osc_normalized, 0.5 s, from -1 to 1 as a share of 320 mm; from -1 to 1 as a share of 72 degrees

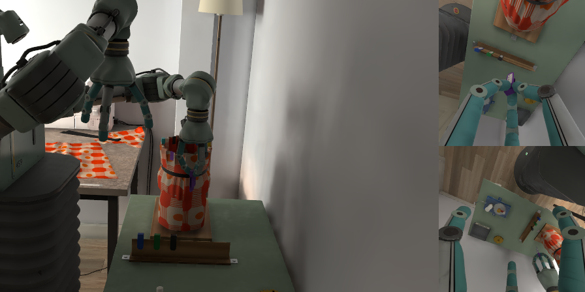R 356 -140 477, 0 0 -100, 0 100 0, 142, tips 0 -82 147, 71 41 147, -71 41 147. L 525 139 282, 0 0 -100, 56 83 0, 6, tips 0 9 144, 10 -5 145, -11 -6 145. Base. Camera 581 -1113 751, 1 95 -30, 100 2 8

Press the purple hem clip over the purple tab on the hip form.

[0.000, 0.000, 0.000, 0.000, 0.000, 0.000, -1.00, 0.000, 0.000, 0.000, 0.000, 0.000, 0.000, 0.000, 0.000, 0.000, -0.098, 0.197, 0.211, 0.002, 0.006, 0.531, 0.72, 0.000, 0.000, 0.000, 0.000, 0.000, 0.000, 0.000, 0.000, 0.000, 0.000, 0.000, 0.000]
